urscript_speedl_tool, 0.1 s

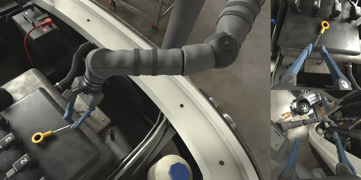R -109 342 874, 32 12 -94, -93 22 -29, 124. L -175 622 219, -44 79 -42, -69 0 72, 30. Camera 1481, 7 87 49, 100 -7 0

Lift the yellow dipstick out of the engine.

speedl(in_tool([0.000, 0.000, 0.000, 0.00, 0.00, 0.00]), a=5) # right
rq_move(0) # right
speedl(in_tool([-0.028, 0.025, 0.015, 0.00, -0.09, -0.01]), a=5) # left
rq_move(194) # left
